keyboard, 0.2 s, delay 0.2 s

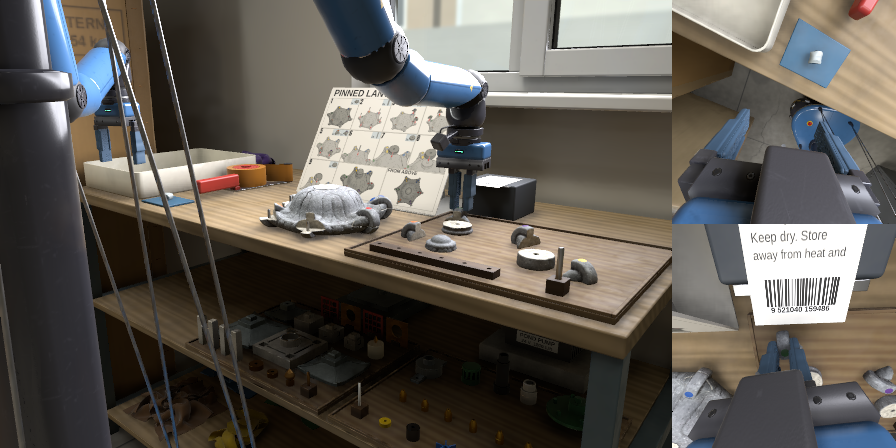R 250 252 1108, 0 100 0, 84 0 -54, 18. L -491 175 1285, 0 100 0, 90 0 -44, 94. Base. Camera 296, 0 25 97, 100 1 0

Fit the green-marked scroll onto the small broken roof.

R> a21 r17 w7 q4 x10
